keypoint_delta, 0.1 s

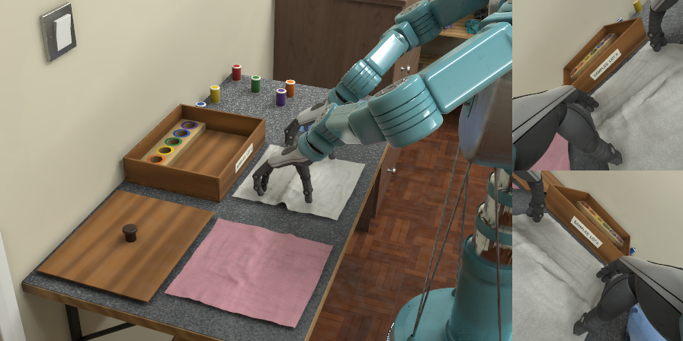R 141 817 1410, 1 100 -1, -93 1 36, 90, tips 15 -5 125, 21 99 125, 4 100 125. L 73 818 1225, 1 100 0, 94 0 -35, 90, tips 15 6 124, 21 -99 125, 4 -99 125. Base. Camera 845, 1 53 85, 100 -1 0

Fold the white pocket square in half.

R502503499504500499496500502t500500500i500500500m500500500 L500500500504501499496501502t499500500i500500501m500499499 B500500500
